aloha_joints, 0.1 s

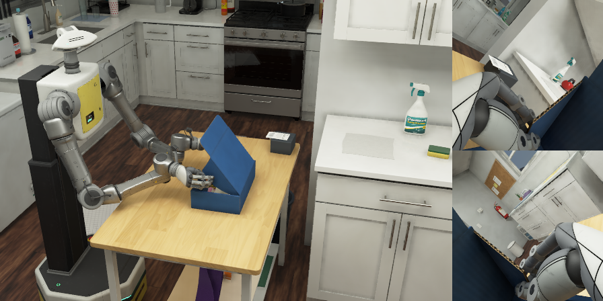R joints 18 12 -34 93 -56 -64 158, 707 -161 151, 95 26 -18, 27 -96 0, 2, tips 17 42 134, 26 61 137, 7 59 136, -12 53 131. L joints 20 13 -36 92 -53 -61 159, 720 137 151, 92 -34 -18, -35 -94 0, 2, tips 17 -40 134, 25 -59 136, 6 -57 136, -12 -50 131. Torso joints 744. Base. Camera 1169 -2017 1245, -18 87 -45, 98 21 0
[0.349, 0.235, -0.629, 1.604, -0.922, -1.066, 2.768, 0.02, 0.017, -0.040, 0.134, 0.025, -0.059, 0.136, 0.006, -0.057, 0.136, -0.012, -0.050, 0.131, 0.312, 0.216, -0.596, 1.631, -0.969, -1.121, 2.766, 0.02, 0.017, 0.042, 0.134, 0.026, 0.061, 0.137, 0.007, 0.059, 0.136, -0.012, 0.053, 0.131, 0.744, 0.000, 0.000, 0.000]

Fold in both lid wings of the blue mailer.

[0.328, 0.218, -0.611, 1.592, -0.938, -1.012, 2.771, 0.00, 0.018, -0.049, 0.131, 0.022, -0.047, 0.131, 0.006, -0.051, 0.133, -0.012, -0.051, 0.131, 0.304, 0.221, -0.603, 1.619, -0.973, -1.099, 2.784, 0.01, 0.018, 0.052, 0.131, 0.023, 0.049, 0.132, 0.007, 0.052, 0.133, -0.011, 0.053, 0.130, 0.743, 0.000, 0.000, 0.000]
